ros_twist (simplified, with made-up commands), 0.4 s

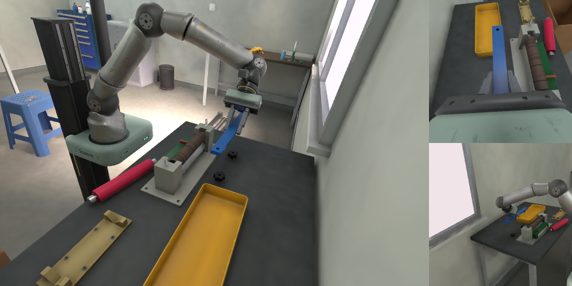R 597 -30 952, 0 -71 -71, -100 0 0, 30. Camera 738 -616 1270, -27 80 -53, 92 37 10

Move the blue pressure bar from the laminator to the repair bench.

twist: {linear: {x: 0.170, y: 0.091, z: -0.091}, angular: {x: 0.00, y: 0.00, z: 0.00}}
gripper: {position: 0.000}
